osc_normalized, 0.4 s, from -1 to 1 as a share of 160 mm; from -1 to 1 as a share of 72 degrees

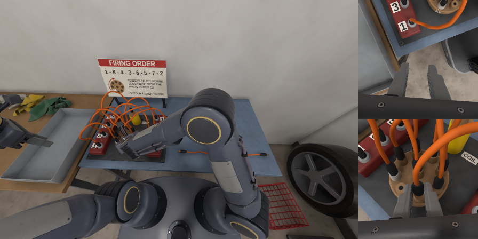R 330 289 140, 50 49 -71, 71 -70 1, 16. L 218 499 311, 18 -9 -98, -43 -90 0, 28. Base. Head 3 53. Camera 45 6 701, 60 3 -80, 5 -100 0

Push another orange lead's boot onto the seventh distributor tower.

[0.007, -0.002, -0.005, 0.000, 0.000, 0.000, 1.00, 0.000, 0.000, 0.000, 0.000, 0.000, 0.000, 0.48, 0.000, 0.000, 0.000, 0.000, 0.000]
